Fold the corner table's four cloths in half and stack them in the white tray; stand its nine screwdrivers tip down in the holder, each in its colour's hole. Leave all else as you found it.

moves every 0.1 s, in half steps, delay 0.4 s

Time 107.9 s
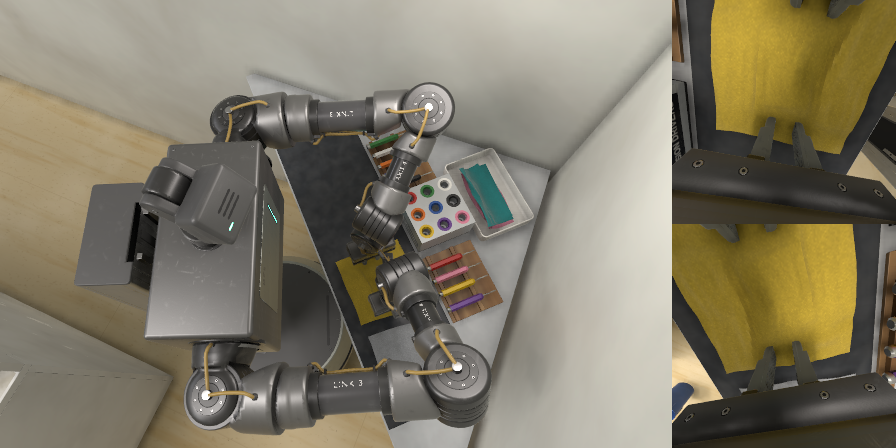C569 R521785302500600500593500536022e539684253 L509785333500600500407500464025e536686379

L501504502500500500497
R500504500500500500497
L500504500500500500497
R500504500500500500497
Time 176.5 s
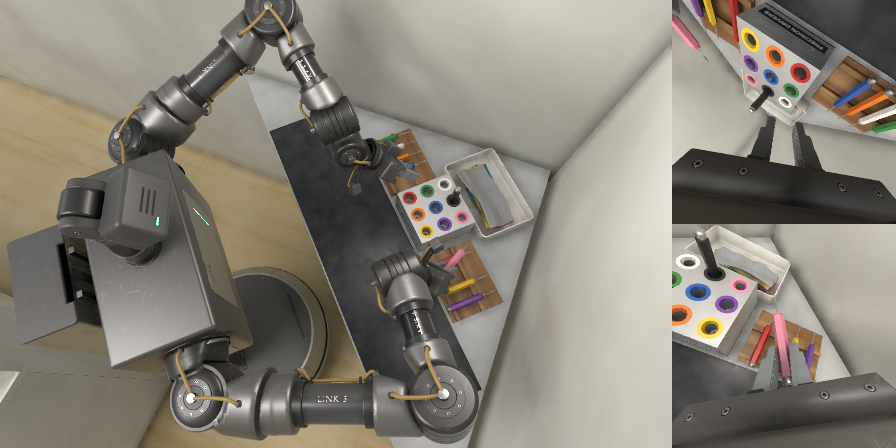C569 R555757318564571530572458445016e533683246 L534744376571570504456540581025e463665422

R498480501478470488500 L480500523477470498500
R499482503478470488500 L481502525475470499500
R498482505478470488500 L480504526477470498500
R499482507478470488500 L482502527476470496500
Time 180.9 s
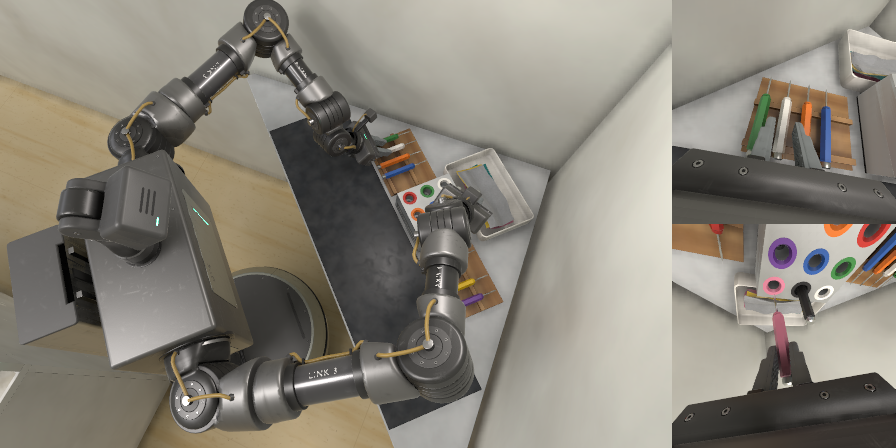C569 R570741356547571553425500566016e529670261 L522775411566571526537500407025e450694442

R499544498 L500518500
R500540500 L500518500
R500534500 L500516500
R498530501 L500516500
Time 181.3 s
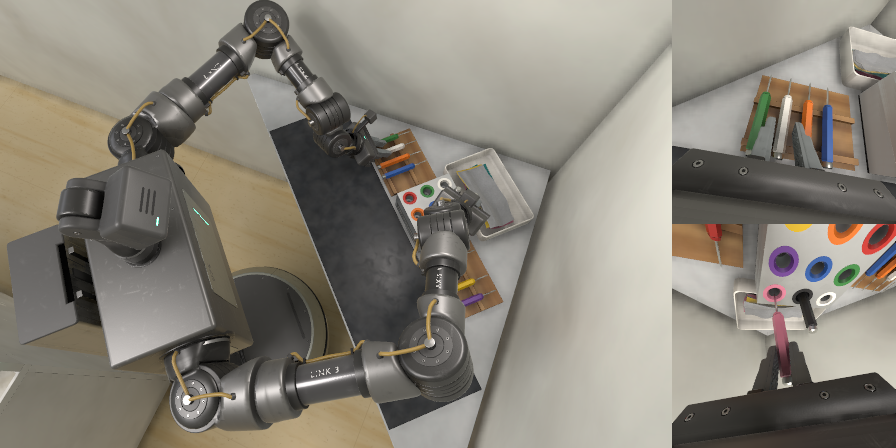C569 R570746357547571553425500566016e530673262 L522777411565571526537500407025e450695442

R499530498 L499514498
R499530498 L497510499
R502524499 L500504500
R500518500
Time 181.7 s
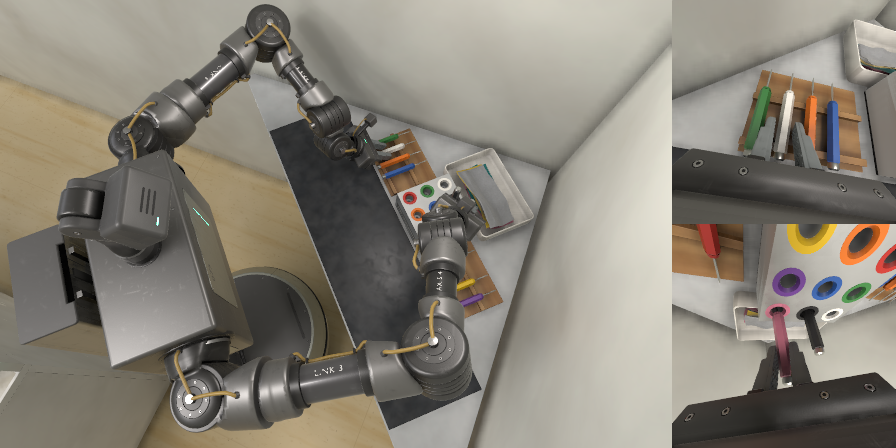C569 R570754357547571553425500566016e531679262 L522781411565571526537500407025e450698443

R500508500 L500500500
hold
hold
R500500500500500500510 L500500500500500500494
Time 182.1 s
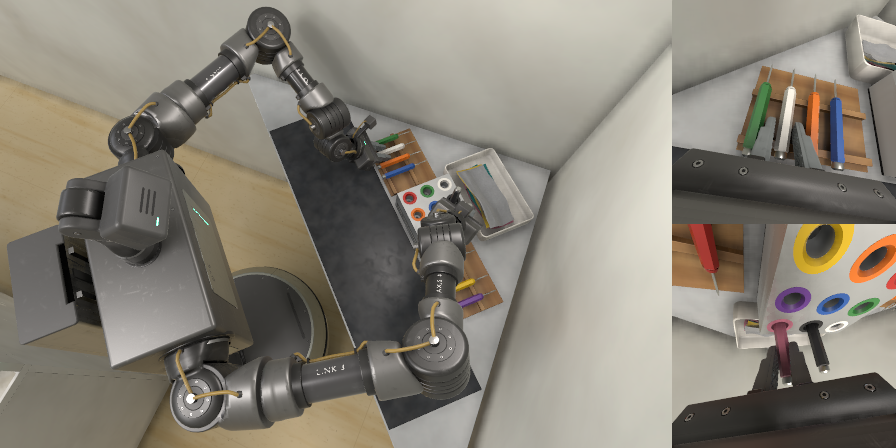C569 R569760356546571553425500566016e532683263 L522783411565571526537500407025e450700443

R500500500500500500509
hold
L500500500500500500494
hold
L500500500500500500494
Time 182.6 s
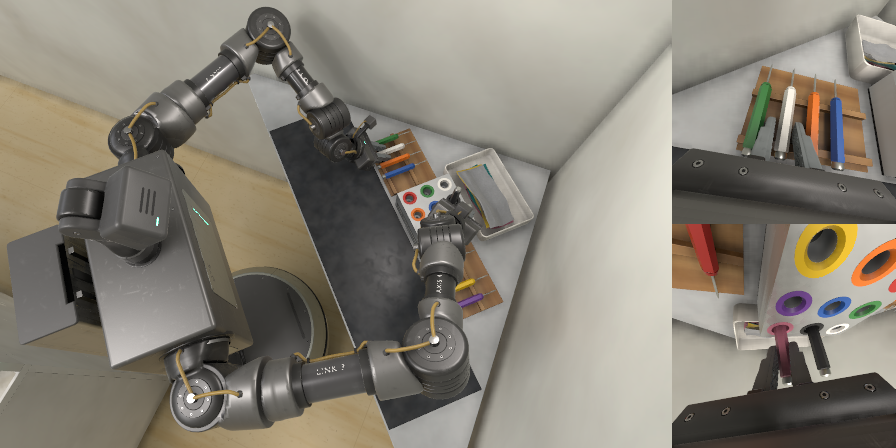C569 R569760356546571553425500566016e532684263 L522783411566571526537500407020e450700443

hold
hold
hold
hold
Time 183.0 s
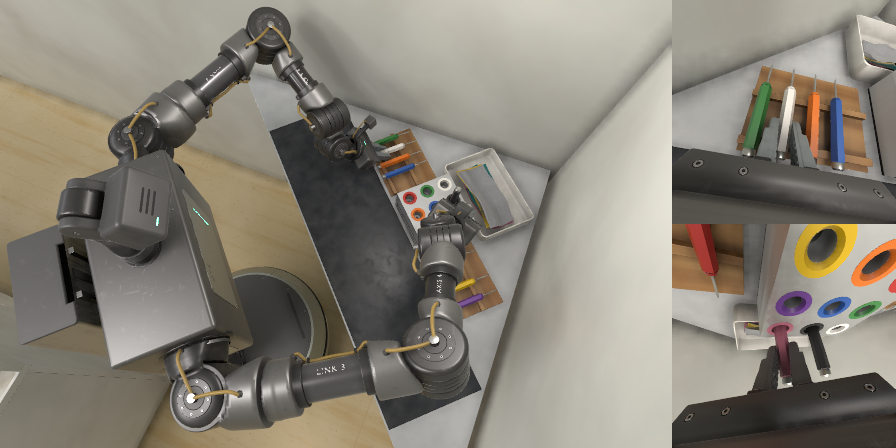C569 R569760356546571553425500566023e532684263 L522783411566571526537500407016e450700443

R493488490 L500484500
R484474481e499472480 L499464498e504472498
R473456469503502501500e497460468 L496440497503502501500e504452498
R464450460504504503500 L491428496505506502500e504442498
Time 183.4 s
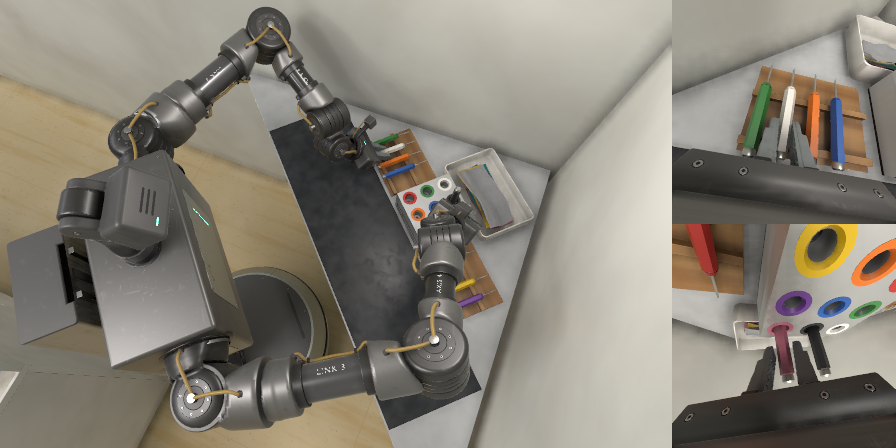C569 R569760356546571553425500566025e532684263 L522783411566571526537500407016e450700443

R463454454506512508500 L488434495512514505500
R465464453512520514500 L487448496520524508500
R470476454515526517500 L488462495525528510500
R478482457516528519500 L488470495525528510500
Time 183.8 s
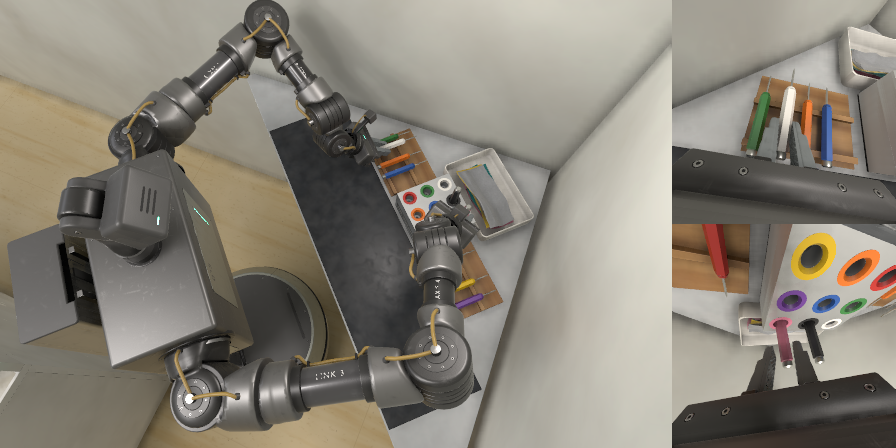C569 R565754352547570553426499567025e532679259 L522774411566571526536501407016e450694443

R483488462516530519500 L488476495522528509500
R484490463515530517500 L489476496522528509500
R486492467515528517500 L491478496524528508500
R488492468517528516500 L492478497524528508500e495474498
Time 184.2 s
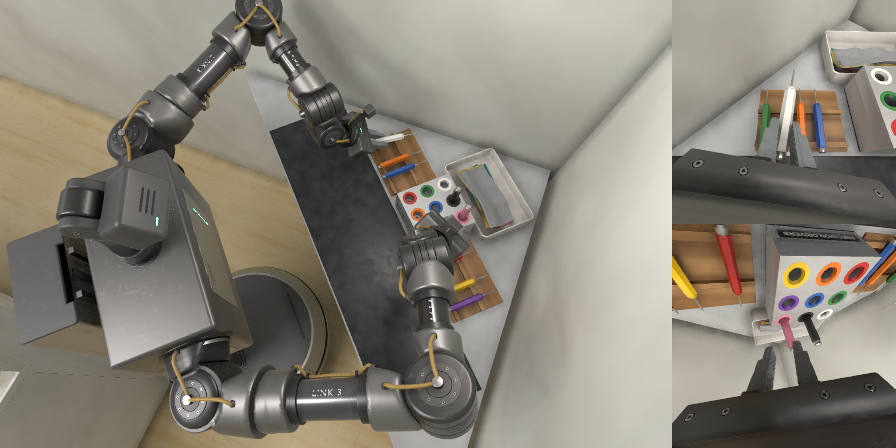C569 R559747342548570552437486576025e531673249 L519764410566571525519516403016e449685442

R490494467518530518500 L493480495524528508500e495476498
R493494468517530516500 L494480496524528508500e490480503
R495496471517528516500 L492482497524528508500e492482502
R495498473517528516500 L495482498522528509500e490482503
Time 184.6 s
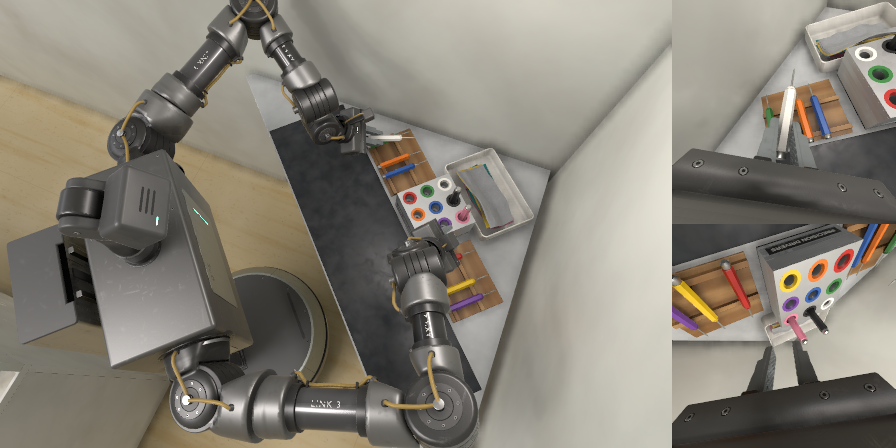C569 R555745335550571551457469585025e531673243 L517759409567571523498533406016e448680443

R497500472518530518500 L497482499522528509500e490484503
R500500473517530516500 L501482497524528508500e492484502
R502500472517530516500 L501482497523530506500e490486503
R503502474517528516500 L502482495523530506500
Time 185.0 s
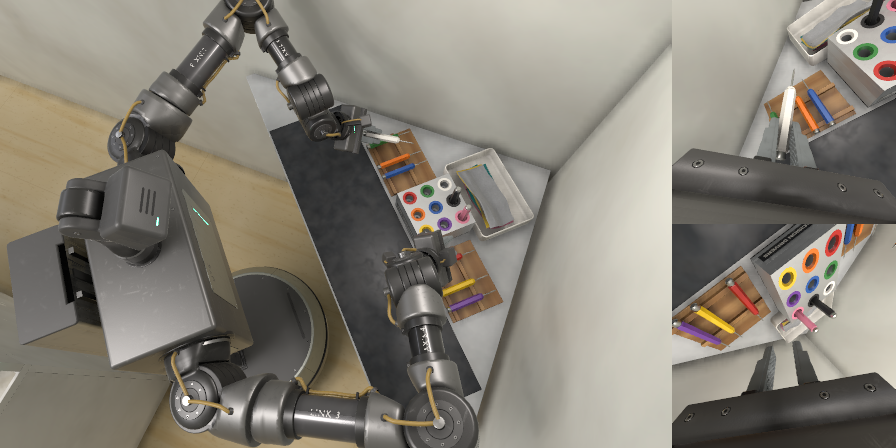C569 R554744328552570549480454587025e530672238 L515755408567571522476548416016e446675443

R504502476517528516500 L504482494523528506500
R504502476519528515500 L506482490523528506500
R504502473519530515500e495496482 L507482487523530506500
R504504473519530515500 L506482486523530506500
